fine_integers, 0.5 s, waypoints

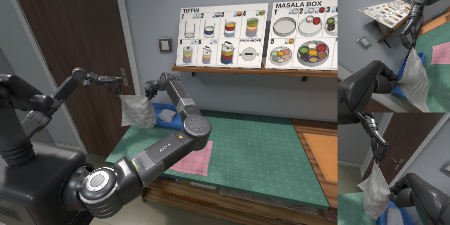R 634 -108 1043, 14 34 -93, 60 71 36, 0, tips 16 42 124, 23 53 126, 4 44 124, -12 47 122, -28 49 109. L 633 83 1053, 23 -28 -93, -60 71 -36, 0, tips 17 -47 123, 26 -50 126, 4 -44 124, -12 -47 122, -27 -49 109. Base. Camera -157 -491 1509, 79 28 -55, 29 -96 -7
63351,-10751,104340,10208,28905,5889,0,1556,4171,12399,2299,5261,12636,449,4365,12397,-1248,4698,12167,-2795,4907,10918,63335,8350,105333,-10209,27922,-5218,0,1667,-4700,12279,2642,-5042,12576,402,-4435,12395,-1226,-4724,12151,-2735,-4904,10931,0,0,0

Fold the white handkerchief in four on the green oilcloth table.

60011,-10173,99894,10107,28154,5874,0,1734,6357,11425,1953,3589,11968,468,4114,12254,-1247,4720,12165,-2778,4931,10916,60088,8954,101480,-10106,27768,-5560,0,1743,-6541,11371,1953,-3529,11897,465,-4053,12167,-1226,-4718,12152,-2708,-4937,10922,1,-1,-1
